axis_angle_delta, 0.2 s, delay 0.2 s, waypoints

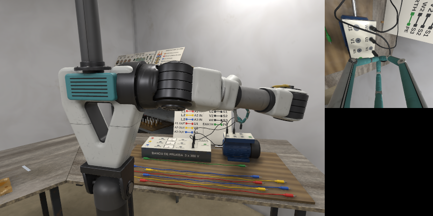R 713 -466 1133, 53 -27 -80, 72 -35 60, 0, tips 0 -5 199, 5 2 201, -5 2 200. Base. Camera -462 -307 1461, 94 26 -21, 26 -97 -3

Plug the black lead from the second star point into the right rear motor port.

position: 0.2 0.1 -0.8; rotation: -0.78 -0.09 0.61 0.5; gripper: 1.8; thumb: 0.0 1.4 -0.6; index: -2.3 -1.2 -1.2; middle: 2.1 -1.1 -1.1
base: 0.0 -0.1 0.0
